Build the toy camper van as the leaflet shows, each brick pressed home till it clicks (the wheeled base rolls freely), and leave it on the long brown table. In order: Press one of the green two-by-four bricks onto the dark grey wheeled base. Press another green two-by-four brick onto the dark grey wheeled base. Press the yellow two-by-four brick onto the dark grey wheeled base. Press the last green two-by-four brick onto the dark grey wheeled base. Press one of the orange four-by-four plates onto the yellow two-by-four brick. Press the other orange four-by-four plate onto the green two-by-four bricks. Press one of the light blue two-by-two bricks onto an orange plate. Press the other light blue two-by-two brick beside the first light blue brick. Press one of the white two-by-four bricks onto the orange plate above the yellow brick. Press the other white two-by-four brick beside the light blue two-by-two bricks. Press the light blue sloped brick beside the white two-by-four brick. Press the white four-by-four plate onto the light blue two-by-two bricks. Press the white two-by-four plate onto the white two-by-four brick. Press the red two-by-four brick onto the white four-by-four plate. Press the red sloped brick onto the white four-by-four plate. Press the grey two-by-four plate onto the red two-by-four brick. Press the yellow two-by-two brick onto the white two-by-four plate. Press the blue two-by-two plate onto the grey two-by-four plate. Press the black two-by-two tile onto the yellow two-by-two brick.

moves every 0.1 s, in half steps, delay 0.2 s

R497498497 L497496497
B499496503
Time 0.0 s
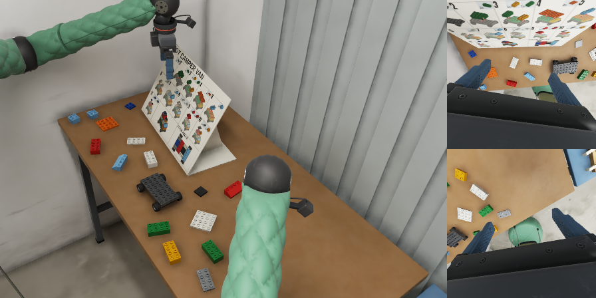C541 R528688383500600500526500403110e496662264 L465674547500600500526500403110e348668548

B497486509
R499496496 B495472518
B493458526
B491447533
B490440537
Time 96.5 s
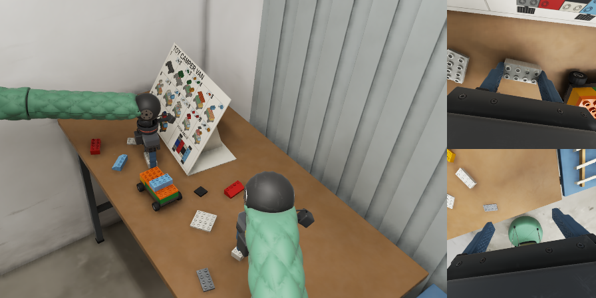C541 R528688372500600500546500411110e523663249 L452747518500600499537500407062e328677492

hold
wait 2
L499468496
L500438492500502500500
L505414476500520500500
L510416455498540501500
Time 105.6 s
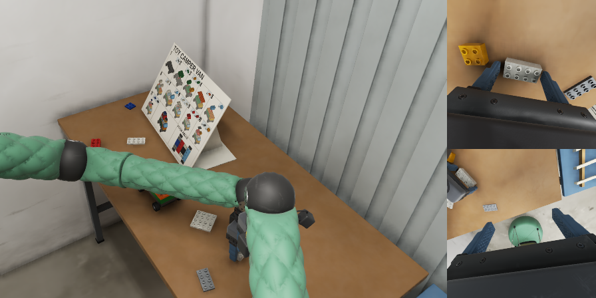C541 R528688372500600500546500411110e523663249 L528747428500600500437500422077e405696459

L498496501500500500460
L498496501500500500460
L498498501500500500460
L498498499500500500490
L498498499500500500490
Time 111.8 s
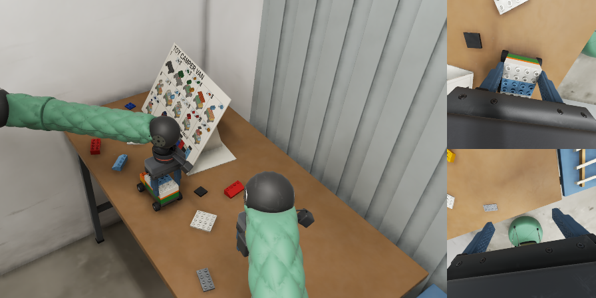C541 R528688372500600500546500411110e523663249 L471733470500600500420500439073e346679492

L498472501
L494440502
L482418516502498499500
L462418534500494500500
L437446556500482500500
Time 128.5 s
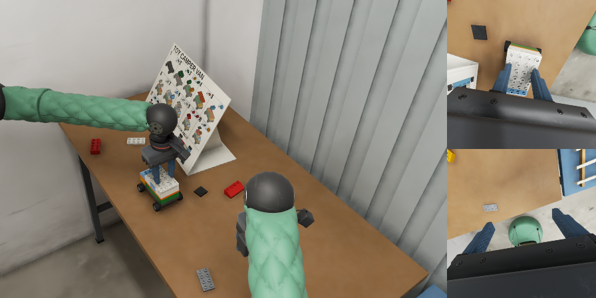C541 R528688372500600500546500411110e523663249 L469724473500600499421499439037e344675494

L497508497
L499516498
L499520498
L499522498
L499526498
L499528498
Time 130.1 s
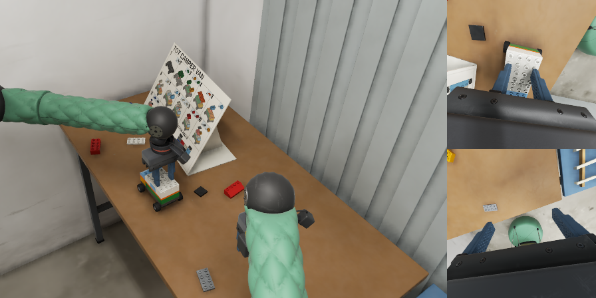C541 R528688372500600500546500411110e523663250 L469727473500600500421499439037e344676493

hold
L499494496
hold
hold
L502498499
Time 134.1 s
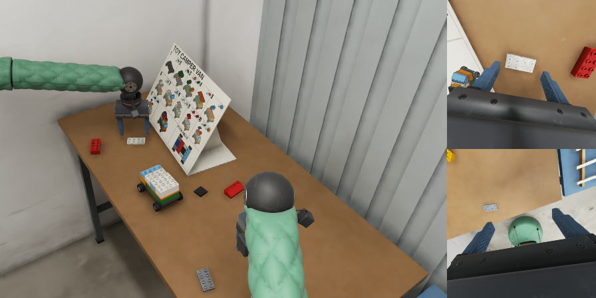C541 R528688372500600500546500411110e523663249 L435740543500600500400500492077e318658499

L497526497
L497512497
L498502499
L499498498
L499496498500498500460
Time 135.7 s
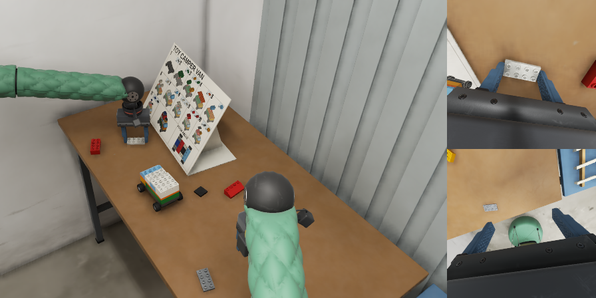C541 R528688372500600500546500411110e523663249 L435748544500600500400500491062e320662498

L502468487500498500500e512494505
L510440470500494500500
L525424436500486500500
L538430403498478501500
L547436382500470500500
L548442378500464500500
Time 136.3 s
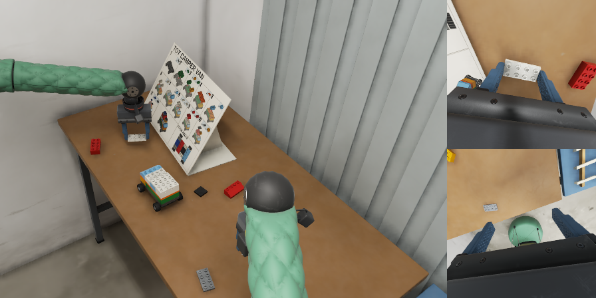C541 R528688372500600500546500411110e523663249 L439738535500600500401500484062e319658499

L548448378498462501500
L550446377498462501500
L550448377498466501500
L548450380500468500500
L545472389500474500500
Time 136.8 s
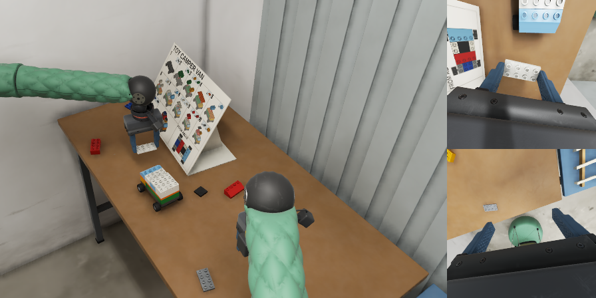C541 R528688372500600500546500411110e523663249 L452724505500600500411500454062e324661499

L537496404500480500500
L523524437498488501500
L509536468
L501528489
L499510496
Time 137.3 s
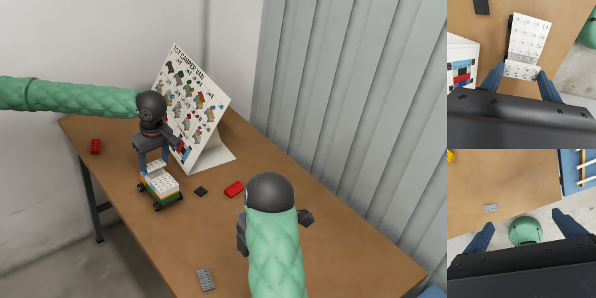C541 R528688372500600500546500411110e523663250 L461724483499600500421499439062e335671496

hold
hold
L499502498
L500510500
L499510498
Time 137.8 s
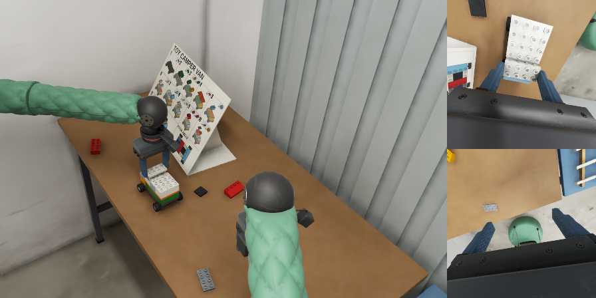C541 R528688372500600500546500411110e523663249 L461726482500600500421500439062e335671496

L499506496
L501502496
L501502498
L502500499
L502500499
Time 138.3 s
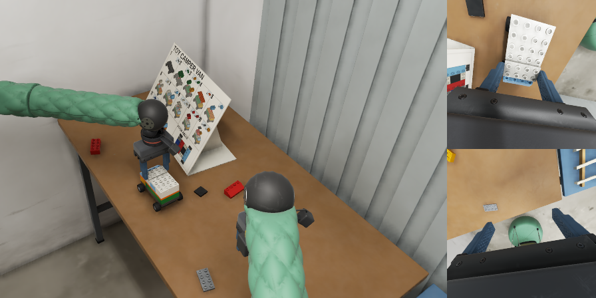C541 R528688372500600500546500411110e523663249 L462728482500600500421500439062e336672495

L502506499
L499510498
L499514498
L499518498
hold
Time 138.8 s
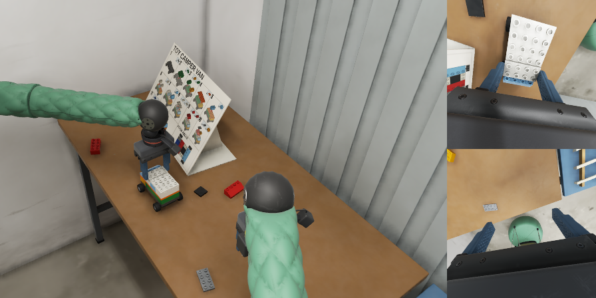C541 R528688372500600500546500411110e523663249 L462728482500600500421499439062e336672495

hold
L498506499
L498500499
L499498498
hold
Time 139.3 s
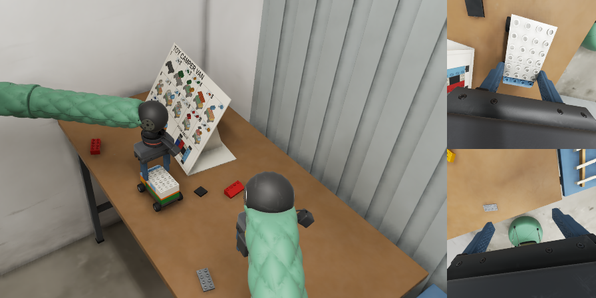C541 R528688372500600500546500411110e523663250 L462729482500600500421500439062e336673495

hold
hold
L499498498502500499514
L499498498502500499511
hold
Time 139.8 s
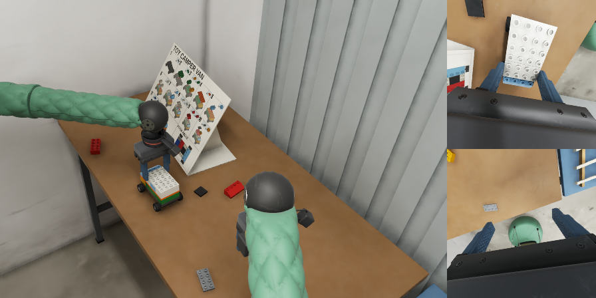C541 R528688372500600500546500411110e523663249 L462729482500600500421500439062e336673495

L499498498500500500500
hold
hold
hold
hold
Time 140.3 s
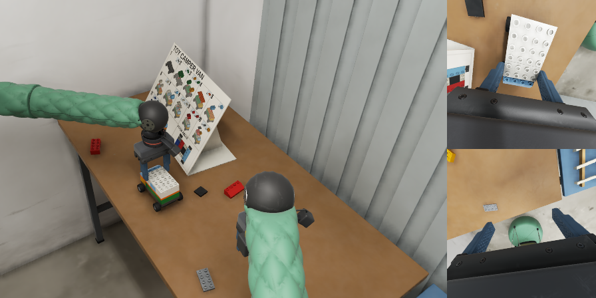C541 R528688372500600500546500411110e523663249 L462729482500600500421500439066e336673495

L498494499500500500504
L494472502
L489444505
L467430524502492499500e479464514
L439440547500482500500e453448518
L416466568500468500500
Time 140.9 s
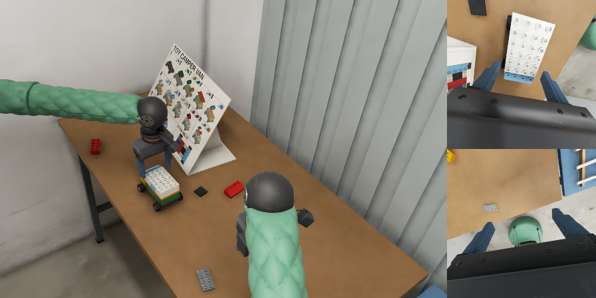C541 R528688372500600500546500411110e523663249 L461724483500600500421500439077e335671496

L402494579500456500500
L396516585500444500500
L396528585500440500500
L399532582500438500500
L397534582500436500500
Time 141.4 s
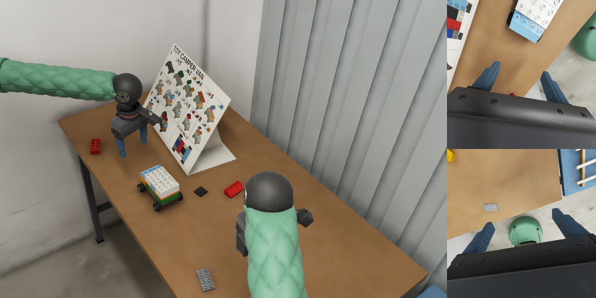C541 R528688372500600500546500411110e523663249 L438719502500600500448500415077e309652499

L397534582500438500500
L397534582500442500500
L405534576500450500500
L415538566501458502500
L442542544501474502500
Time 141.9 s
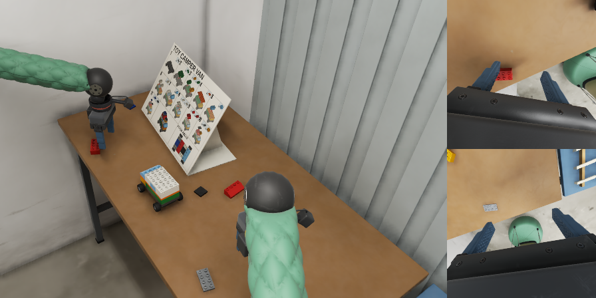C541 R528688372500600500546500411110e523663249 L414728521500600499494500400077e294637498

L467544524500486500500
L489528505
L496510499
hold
hold
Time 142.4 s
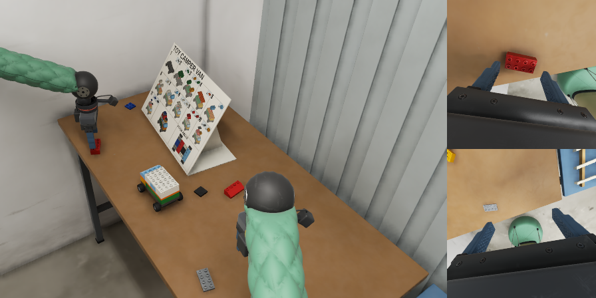C541 R528688372500600500546500411110e523663249 L401739531500600499516499401077e290631497

L502510499
L504524501
L502532499500498500500
L499528498
L499520498
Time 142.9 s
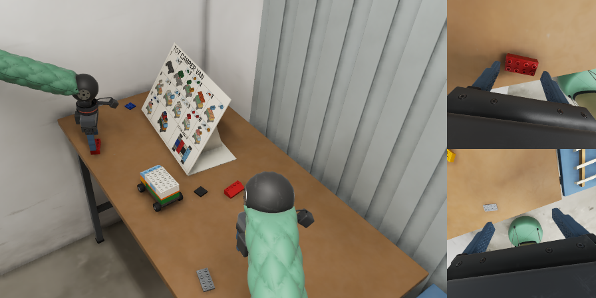C541 R528688372500600500546500411110e523663249 L401741532500600499515499401077e291634497

L499510498
hold
hold
L499496498502500499460
L499496498502500499460
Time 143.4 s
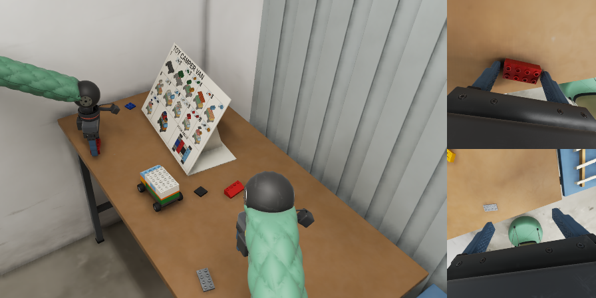C541 R528688372500600500546500411110e523663249 L402747532500600499516499401077e292638497

L499496498500500500460
hold
L498496499500500500490
L497496497500500500490
L499496496500500500490
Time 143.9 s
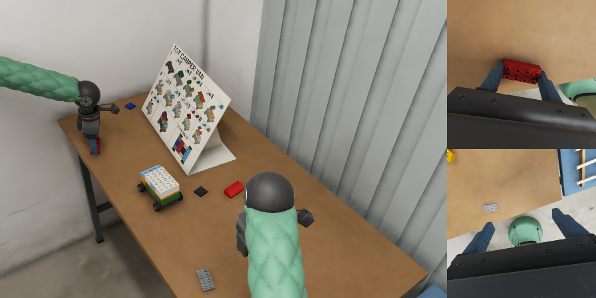C541 R528688372500600500546500411110e523663249 L402747532500600499516499401062e292638497

hold
L499496498
hold
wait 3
L507470490500504500500
L520444477500508500500
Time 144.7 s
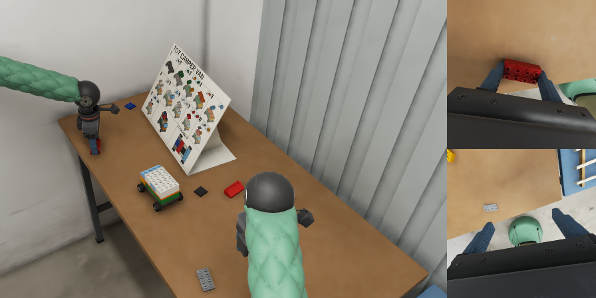C541 R528688372500600500546500411110e523663249 L402747532500600499516499401062e292638497

L547434455502518499500
L571442429500528500500
L591450413500538500500
L597456411500544500500
L596460409500548500500e574578503
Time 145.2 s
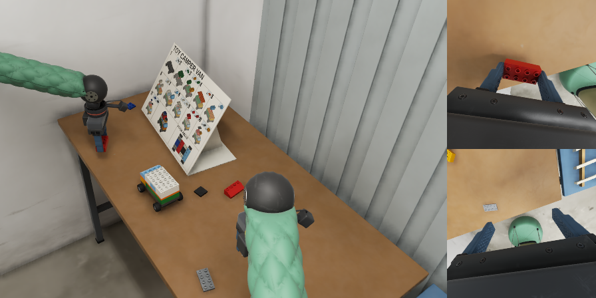C541 R528688372500600500546500411110e523663249 L416734519500600500497500400062e296641497

L596458407500550500500e582574503
L596458407500550500500
L595458410500550500500
L598458407500550500500
L595460410500548500500
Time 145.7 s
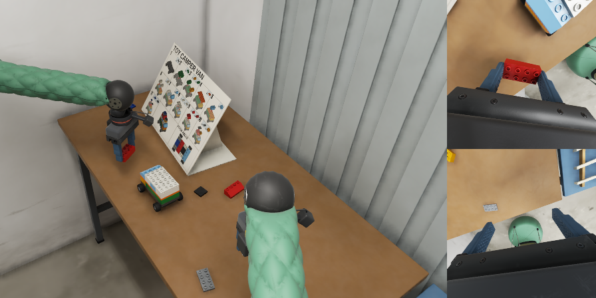C541 R528688372500600500546500411110e523663249 L441724497500600500455499411062e314658498

L596462407500546500500
L595466410499542498500
L585486419499534498500
L572508431500526500500
L542530457502514499500
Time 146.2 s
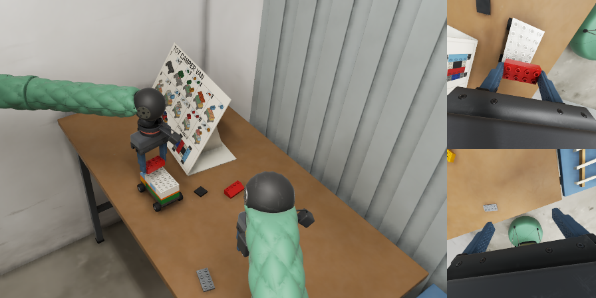C541 R528688372500600500546500411110e523663249 L463716477500600499427500432062e335669497

L520538477
L504526493
hold
L498496499
hold
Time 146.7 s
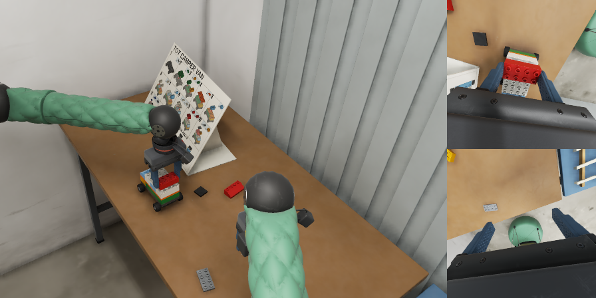C541 R528688372500600500546500411110e523663249 L471723470500600500421500439062e347676493

hold
hold
L499498498
L501500498
L501502496
L499502496
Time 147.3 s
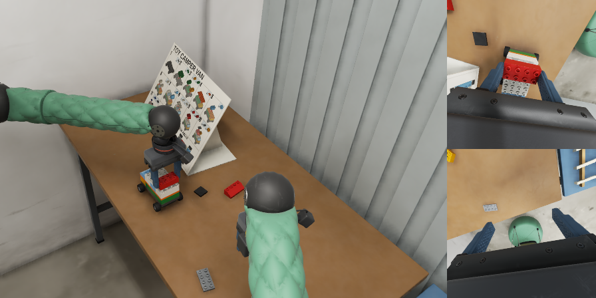C541 R528688372500600500546500411110e523663249 L471724469500600500421500439062e347676493

L499502498
L499502498
L502502499
L502502501
L502504499500500500500
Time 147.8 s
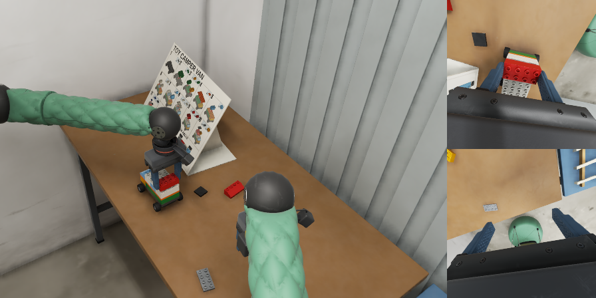C541 R528688372500600500546500411110e523663249 L472725469500600500421500439062e347676493

L499510498
L499514498
L498518499
hold
hold
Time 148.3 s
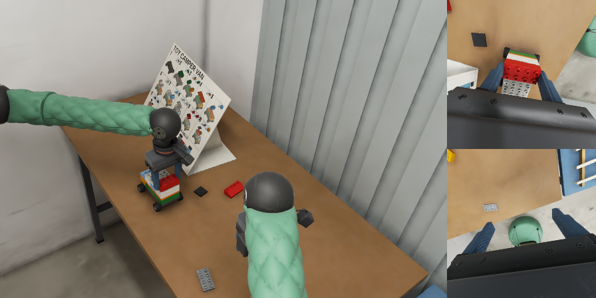C541 R528688372500600500546500411110e523663250 L472725469500600500421500439062e348677493

L498506499
L499498498
hold
hold
hold
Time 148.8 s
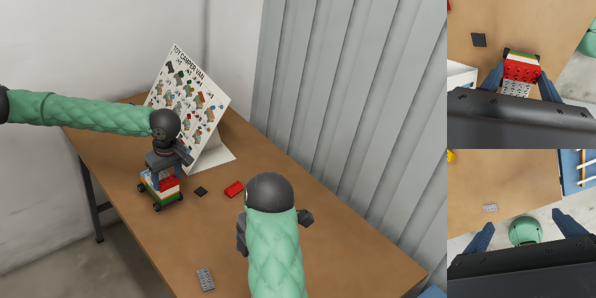C541 R528688372500600500546500411110e523663250 L472726469500600500421500439062e347677493

hold
hold
hold
L498498499500500500514
L498498499500500500511
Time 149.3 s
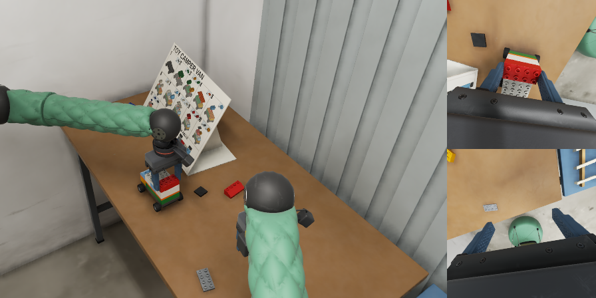C541 R528688372500600500546500411110e523663249 L472726469500600500421500439062e347677493

hold
hold
hold
hold
L501480498500500500504
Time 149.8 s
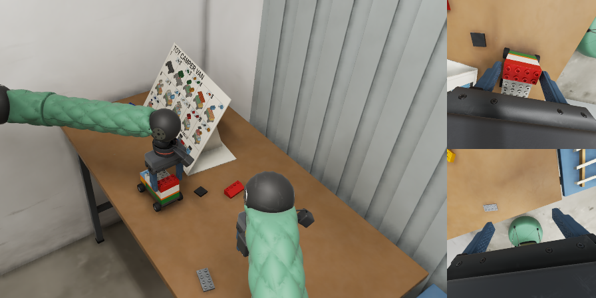C541 R528688372500600500546500411110e523663249 L472726469500600500421500439073e347677493

L504450499
L516426504
L536420508
L563442517500498500500
L593480525500496500500
